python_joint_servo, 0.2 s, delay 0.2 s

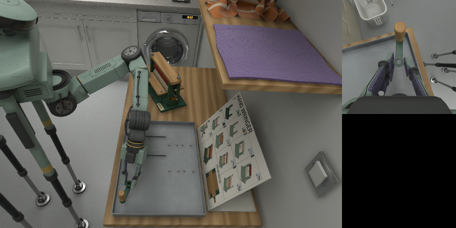R joints -16 107 84 123 -118 -58 22, 425 -393 87, -29 -41 -87, -82 58 0, 24. Torso joints 592. Base. Camera 371 -829 890, 29 64 -71, 93 -35 7
arm.servo_j([-0.282, 1.859, 1.472, 2.139, -2.058, -1.005, 0.390])
arm.gripper.move(0.024)
torso.move(0.592)
base.move(0.000, 0.000, 0.000)

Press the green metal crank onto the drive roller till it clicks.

arm.servo_j([-0.281, 1.858, 1.469, 2.138, -2.060, -1.007, 0.390])
arm.gripper.move(0.000)
base.move(-0.001, -0.003, 0.000)
